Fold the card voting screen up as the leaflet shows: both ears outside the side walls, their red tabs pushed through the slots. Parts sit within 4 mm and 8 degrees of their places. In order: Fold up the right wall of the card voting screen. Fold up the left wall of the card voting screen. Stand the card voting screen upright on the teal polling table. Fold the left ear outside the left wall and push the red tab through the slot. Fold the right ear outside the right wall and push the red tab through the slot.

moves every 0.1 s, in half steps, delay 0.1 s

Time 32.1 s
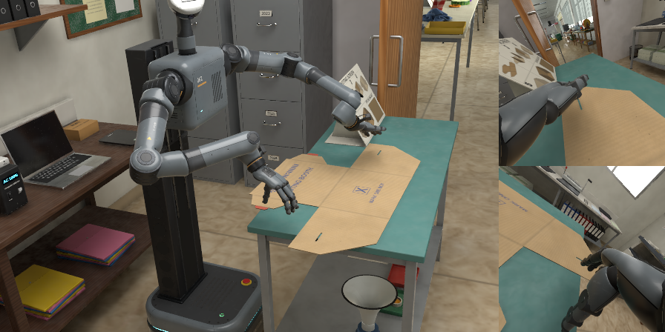C525 R507714644506600496578493438096t517487622i529606623m506607625r482607621e409657613 L608712754535593487455505411029t565401576i533362602m506349604r478359600e531637804

Lt501502502i496540511m500535516r502522513
Lt502502501i495550502m500556511r504544512
Lt502502501i496539495m500550499r505549504
Lt501502502m500532493r503538495
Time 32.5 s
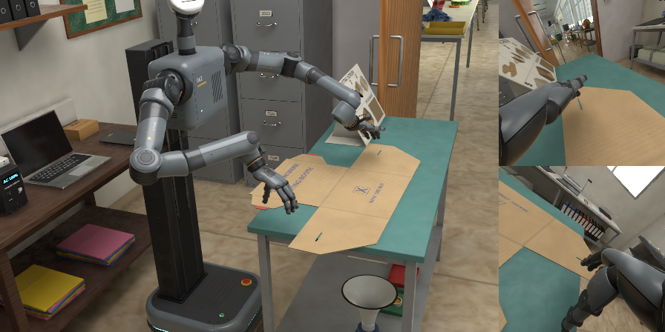C525 R507714644506600495578493438096t517487622i529606623m506607625r482607621e409657613 L608712754535593487455505411000t567403577i528407610m506393618r482391614e531637804

Li499507496r502520494
Lt497500502m500505498
Lt501502501i500501499m500502499r500504498
Rt507504501i500503499m500501500 Lt500501500
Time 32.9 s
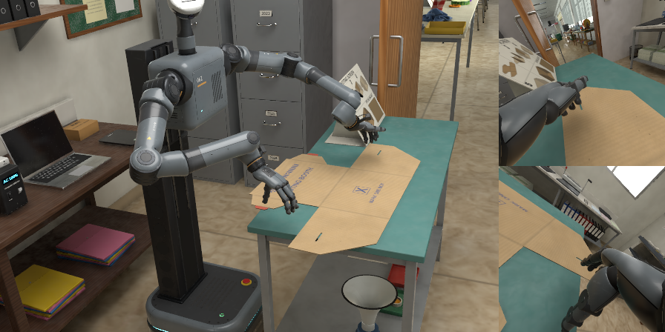C525 R507714644506600495578493438096t517487622i529606623m506607625r482607621e409657613 L608712754535593487455505411000t566404579i527419605m506414611r484419607e531637804

Rt537526501i501512494m500509498r500504499
Rt558556488i503527483m500525493r499513495
Rt552582468i504532476m500533487r497528485
Rt513590453i503525481m500531484r497530480
